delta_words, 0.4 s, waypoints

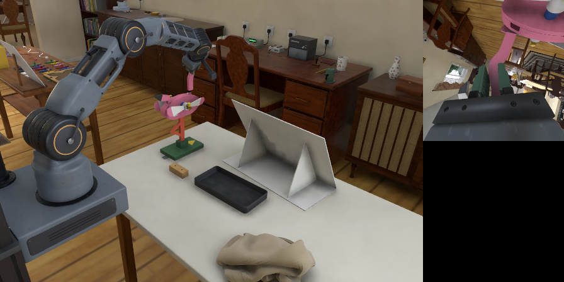R -71 412 1382, -17 70 70, -63 47 -62, 20. Base. Camera 1556, 0 47 88, 100 -1 0

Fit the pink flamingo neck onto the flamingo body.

R left 1 down 9 near 2 ccw 1 close 20 B500500500
